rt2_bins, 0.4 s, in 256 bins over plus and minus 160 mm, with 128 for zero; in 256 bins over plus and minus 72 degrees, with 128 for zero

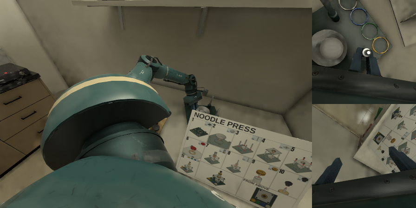R 407 -91 361, 0 0 -100, 0 100 0, 110. L 491 434 75, 10 -48 -87, -98 -21 0, 12. Base. Head 66 42. Camera 63 77 590, 30 69 -66, 92 -40 0

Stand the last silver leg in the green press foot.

0 128 128 128 128 128 128 0 128 128 128 128 128 128 194 128 128 128 128 128
